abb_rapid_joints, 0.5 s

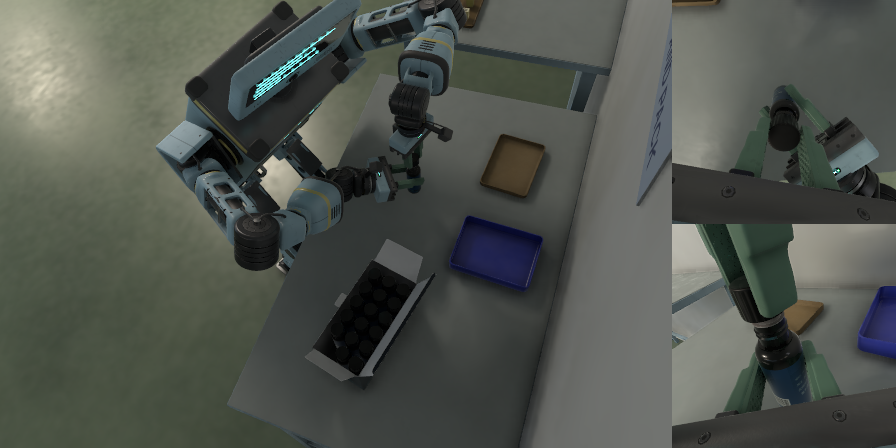R joints 141 19 -119 125 -6 -45 -65, 481 102 915, 55 79 -26, 82 -57 -1, 36. L joints 152 28 -96 101 -65 92 72, 477 97 991, 1 0 -100, 0 -100 0, 29. Torso joints 299. Base. Camera 991 -537 2136, -41 29 -86, 75 65 -14
T_ROB_R: MoveAbsJ [141.4,18.7,-119.2,125.3,-6.0,-44.9,-64.5], vmax, fine, tool0;
T_ROB_R: g_MoveTo 35.9;
T_ROB_L: MoveAbsJ [151.8,27.6,-96.3,100.8,-65.1,92.2,72.1], vmax, fine, tool0;
T_ROB_L: g_MoveTo 28.9;
Set_torso [298.9];
Set_base [0.0,0.0,0.0];

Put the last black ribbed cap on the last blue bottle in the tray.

T_ROB_R: g_MoveTo 33.1;
T_ROB_L: MoveAbsJ [150.7,27.8,-96.8,101.7,-66.2,91.1,72.6], vmax, fine, tool0;
T_ROB_L: g_MoveTo 25.6;
Set_base [0.0,-0.1,0.0];
